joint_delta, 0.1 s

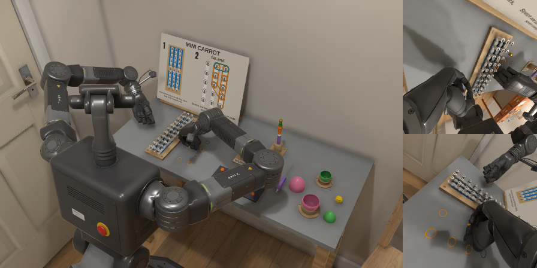R joints 93 29 -87 99 94 -55 -18, 475 17 -3, 0 0 -100, 9 100 0, 0, tips 18 35 106, 19 58 107, 6 44 71, -10 40 65, -22 39 59. L joints -58 132 45 82 162 -77 59, 465 188 74, -55 -83 -5, -13 3 99, 0, tips 17 -40 106, 19 -51 107, 6 -44 68, -10 -41 61, -22 -40 55. Torso joints 168. Base. Camera -419 -680 1132, 59 42 -69, 54 -84 -5

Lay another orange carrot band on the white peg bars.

R499504501503500500499505t500497501i499505500m500500501r500500502l500500501 L500500500500500500500501t500499499i500501500m500500501r500501500l500500500
